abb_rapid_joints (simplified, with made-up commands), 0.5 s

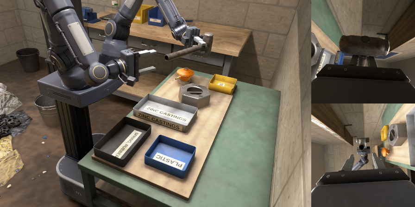R joints 11 19 -18 117 83 80 -54, 460 -175 1147, 47 88 0, 0 0 -100, 56. L joints -18 31 -21 111 -56 -57 116, 585 55 1150, 71 -70 -1, 1 0 100, 24. Torso joints 551. Base. Camera 812 -927 1501, -34 77 -55, 90 43 4
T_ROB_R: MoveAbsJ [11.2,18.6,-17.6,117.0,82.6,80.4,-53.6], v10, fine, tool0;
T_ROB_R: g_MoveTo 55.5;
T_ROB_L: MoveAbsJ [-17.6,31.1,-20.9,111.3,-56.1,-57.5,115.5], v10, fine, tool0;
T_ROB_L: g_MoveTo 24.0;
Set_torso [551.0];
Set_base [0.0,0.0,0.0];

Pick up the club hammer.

T_ROB_R: MoveAbsJ [1.6,26.7,-13.7,108.9,88.6,73.9,-49.6], v200, fine, tool0;
T_ROB_L: MoveAbsJ [-17.7,30.9,-20.9,111.4,-56.1,-57.6,115.4], v20, fine, tool0;
T_ROB_L: g_MoveTo 0.1;
